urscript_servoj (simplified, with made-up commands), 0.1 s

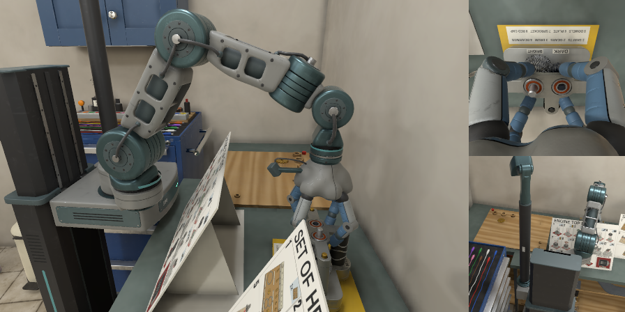R joints 53 -47 25 95 1 59 -52, 567 -178 931, 0 -1 -100, 71 70 -1, 62, tips 0 -39 157, 39 0 157, 0 42 157, -41 0 156. Torso joints 572. Base. Camera 447 -700 1292, -10 93 -36, 99 11 0
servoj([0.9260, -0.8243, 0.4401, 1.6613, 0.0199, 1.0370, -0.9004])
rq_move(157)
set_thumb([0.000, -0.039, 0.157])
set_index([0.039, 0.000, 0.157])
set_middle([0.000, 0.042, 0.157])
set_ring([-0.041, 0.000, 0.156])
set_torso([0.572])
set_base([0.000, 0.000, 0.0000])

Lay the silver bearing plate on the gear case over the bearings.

servoj([0.9295, -0.8176, 0.4445, 1.6582, -0.0028, 1.0376, -0.8961])
rq_move(179)
set_thumb([0.000, -0.035, 0.156])
set_index([0.032, 0.001, 0.155])
set_middle([-0.001, 0.034, 0.155])
set_ring([-0.033, 0.001, 0.154])
